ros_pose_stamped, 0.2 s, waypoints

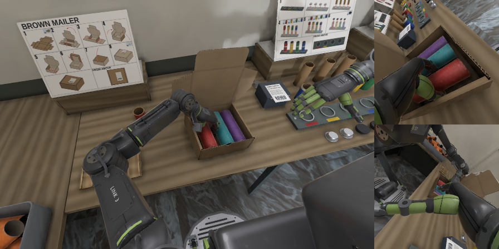R 373 -322 205, -3 20 -98, -9 98 20, 96, tips 106 -16 70, 22 113 121, 4 117 123, -13 115 119, -30 108 100. L 475 28 59, -1 10 -99, -10 99 10, 56, tips 15 -10 125, 24 -83 126, 5 -80 125, -10 -43 56, -22 -41 51. Base. Camera 82 173 686, 58 -10 -81, -21 -98 -3
right_pose: {position: {x: 0.3734, y: -0.3222, z: 0.2047}, orientation: {x: 0.048, y: -0.994, z: -0.099, w: 0.011}}
right_gripper: {position: 0.0960}
right_thumb: {thumb_x: 0.1064, thumb_y: -0.0163, thumb_z: 0.0703}
right_index: {index_x: 0.0218, index_y: 0.1128, index_z: 0.1213}
right_middle: {middle_x: 0.0039, middle_y: 0.1169, middle_z: 0.1232}
right_ring: {ring_x: -0.0133, ring_y: 0.1153, ring_z: 0.1191}
right_little: {little_x: -0.0298, little_y: 0.1076, little_z: 0.1002}
left_pose: {position: {x: 0.4750, y: 0.0276, z: 0.0592}, orientation: {x: 0.048, y: -0.997, z: -0.052, w: 0.003}}
left_gripper: {position: 0.0559}
left_thumb: {thumb_x: 0.0152, thumb_y: -0.0105, thumb_z: 0.1245}
left_index: {index_x: 0.0236, index_y: -0.0832, index_z: 0.1258}
left_middle: {middle_x: 0.0054, middle_y: -0.0796, middle_z: 0.1245}
left_ring: {ring_x: -0.0105, ring_y: -0.0425, ring_z: 0.0558}
left_little: {little_x: -0.0220, little_y: -0.0414, little_z: 0.0508}
base: {forward: 0.0000, left: 0.0000, turn_left: 0.000}

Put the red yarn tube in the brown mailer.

right_pose: {position: {x: 0.3729, y: -0.3223, z: 0.2049}, orientation: {x: 0.048, y: -0.994, z: -0.099, w: 0.010}}
right_thumb: {thumb_x: 0.1061, thumb_y: -0.0159, thumb_z: 0.0702}
right_index: {index_x: 0.0218, index_y: 0.1141, index_z: 0.1205}
right_middle: {middle_x: 0.0039, middle_y: 0.1165, middle_z: 0.1235}
right_little: {little_x: -0.0300, little_y: 0.1091, little_z: 0.0989}
left_pose: {position: {x: 0.4739, y: 0.0291, z: 0.1072}, orientation: {x: 0.047, y: -0.997, z: -0.054, w: 0.004}}
left_gripper: {position: 0.0685}
left_thumb: {thumb_x: 0.0152, thumb_y: -0.0065, thumb_z: 0.1245}
left_index: {index_x: 0.0236, index_y: -0.0822, index_z: 0.1258}
left_middle: {middle_x: 0.0064, middle_y: -0.0856, middle_z: 0.1255}
left_ring: {ring_x: -0.0095, ring_y: -0.0405, ring_z: 0.0658}
left_little: {little_x: -0.0210, little_y: -0.0394, little_z: 0.0598}
base: {forward: 0.0000, left: -0.0001, turn_left: 0.000}
